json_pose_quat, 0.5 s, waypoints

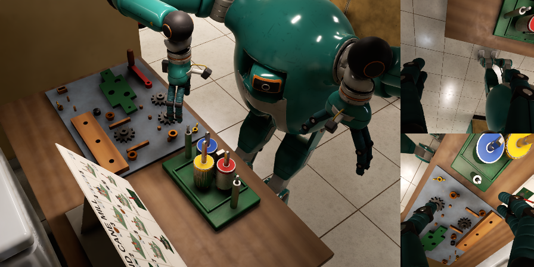R 403 -73 215, 1 4 -100, 85 53 3, 98, tips 0 -58 146, 12 57 147, -12 57 147. L 323 333 306, 0 0 -100, 0 -100 0, 126, tips 0 75 145, 12 -74 147, -12 -74 147. Base. Camera 926 521 928, -49 -48 -73, -72 70 2
{"right": {"position": [0.403, -0.073, 0.215], "rotation": [0.002, -0.486, -0.874, -0.019], "gripper": 0.098, "thumb": [0.000, -0.058, 0.146], "index": [0.012, 0.057, 0.147], "middle": [-0.012, 0.057, 0.147]}, "left": {"position": [0.323, 0.333, 0.306], "rotation": [0.001, 1.000, 0.002, 0.000], "gripper": 0.126, "thumb": [0.000, 0.075, 0.145], "index": [0.012, -0.074, 0.147], "middle": [-0.012, -0.074, 0.147]}, "base": [0.000, 0.000, 0.000]}

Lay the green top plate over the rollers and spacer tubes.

{"right": {"position": [0.393, -0.253, 0.156], "rotation": [-0.005, -0.650, -0.760, -0.011], "gripper": 0.102, "thumb": [0.000, -0.060, 0.145], "index": [0.012, 0.059, 0.147], "middle": [-0.012, 0.059, 0.147]}, "left": {"position": [0.323, 0.332, 0.306], "rotation": [0.000, 1.000, 0.002, 0.000]}}
